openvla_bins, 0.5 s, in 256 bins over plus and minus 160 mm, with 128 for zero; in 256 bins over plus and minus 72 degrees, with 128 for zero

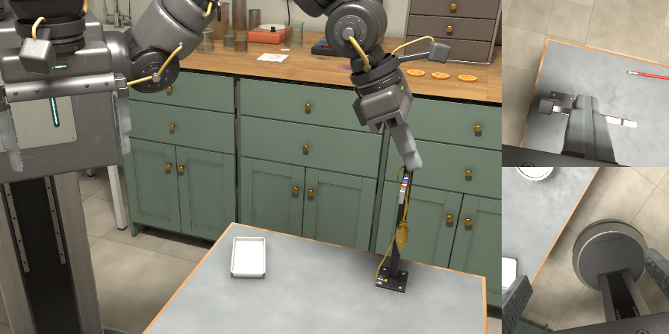R -210 -19 596, 0 90 44, -92 17 -36, 110. L 234 -9 735, 44 87 23, -37 41 -83, 0. Camera 555, 0 -90 -44

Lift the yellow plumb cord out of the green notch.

128 128 128 128 128 128 255 128 128 128 128 128 128 0
